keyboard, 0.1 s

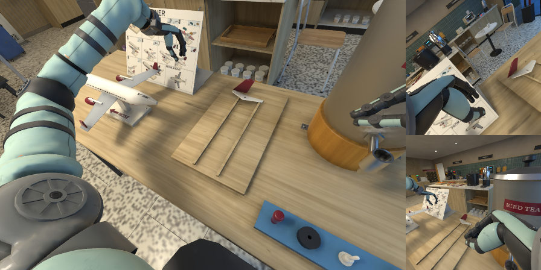R 199 196 167, -70 67 27, 36 0 93, 0, tips 11 34 103, 18 40 105, 3 41 105. L -112 278 568, 14 99 -7, -55 1 -84, 20, tips 13 -23 105, 18 -56 105, 3 -56 105. Base. Head 32 42. Camera 472, -9 78 62, 99 11 0

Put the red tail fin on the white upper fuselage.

R> a2 w1 L> a2 f1 w1
